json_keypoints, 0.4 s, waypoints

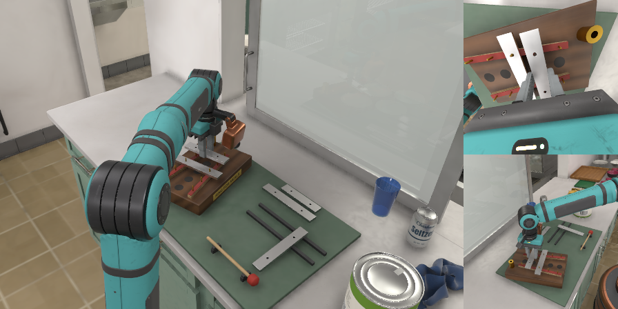R 624 393 109, 0 1 -100, 98 19 1, 28. Camera -77 -397 865, 58 56 -59, 70 -71 1
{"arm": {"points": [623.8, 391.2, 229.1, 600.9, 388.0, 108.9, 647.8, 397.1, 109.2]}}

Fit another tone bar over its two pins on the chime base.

{"arm": {"points": [623.6, 390.2, 226.3, 614.1, 389.6, 106.3, 634.1, 393.5, 106.4]}}
